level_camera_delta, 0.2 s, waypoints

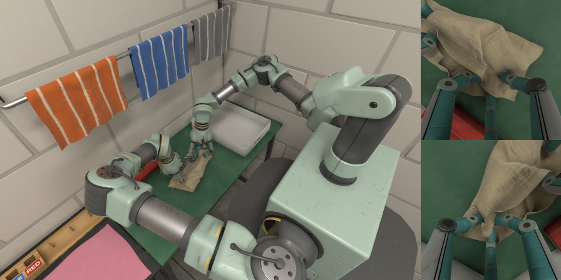R -71 779 670, -11 98 -14, -93 -5 35, 21, tips 0 -23 146, 14 8 145, -15 8 145. L -157 780 557, 14 98 17, 53 8 -85, 38, tips 0 27 147, 23 -13 147, -23 -14 147. Base. Camera 1625, -2 72 70, 100 3 0

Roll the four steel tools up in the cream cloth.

R497484504500500500501t500500500i501501501m500500500 L496484502500500500502t500502500i502499500m498499500 B500500500
